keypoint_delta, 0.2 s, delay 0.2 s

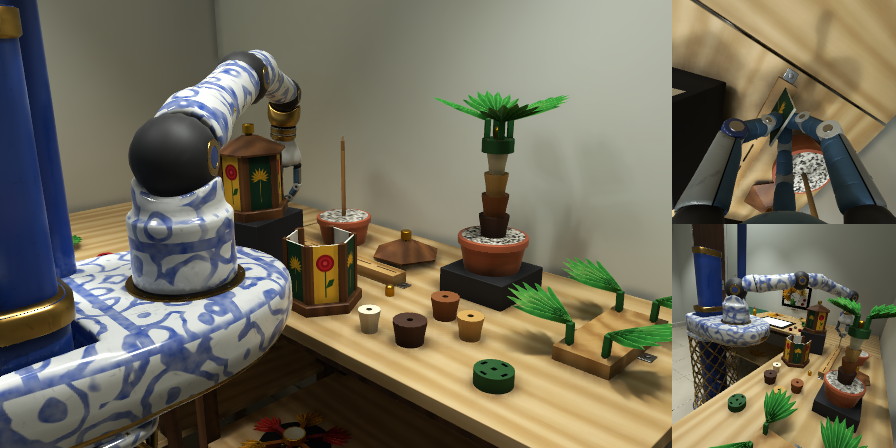R -140 376 1473, -9 99 10, 73 0 68, 0, tips 0 -10 146, 6 4 145, -6 4 145. Base. Camera 1247, -1 29 96, 100 2 0

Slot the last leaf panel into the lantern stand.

R501452496498499499505499505t500516491i483489488m516489488 B500500500
